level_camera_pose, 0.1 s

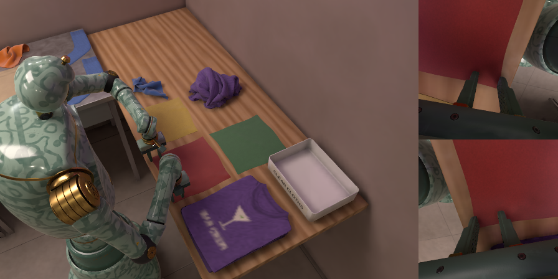R -167 1169 689, 1 100 0, 88 -1 47, 32. L -276 1169 891, 0 100 0, -88 0 -47, 32. Base. Camera 1984, -3 77 64, 100 3 0
R458792422501600500588499547032 L431792473500600500412500453032 B500500500

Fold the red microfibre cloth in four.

R458793422 L431793473
